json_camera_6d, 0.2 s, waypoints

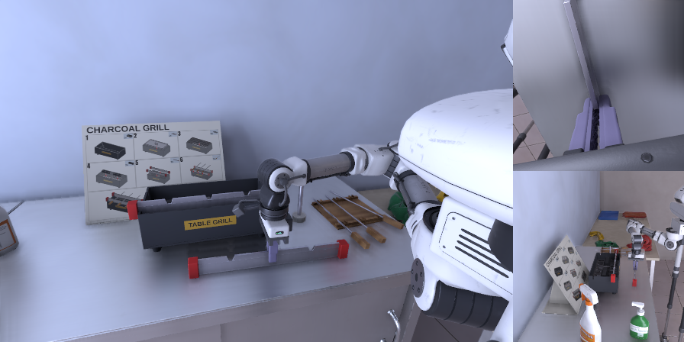R 40 218 669, -1 93 36, -19 -35 92, 5. Base. Camera 479, 1 -93 -36
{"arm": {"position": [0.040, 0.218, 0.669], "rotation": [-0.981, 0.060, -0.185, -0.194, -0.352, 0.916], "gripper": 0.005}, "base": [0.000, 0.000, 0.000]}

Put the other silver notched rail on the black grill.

{"arm": {"position": [0.039, 0.183, 0.659], "rotation": [-0.981, 0.059, -0.185, -0.193, -0.353, 0.916], "gripper": 0.000}, "base": [0.000, 0.000, 0.000]}
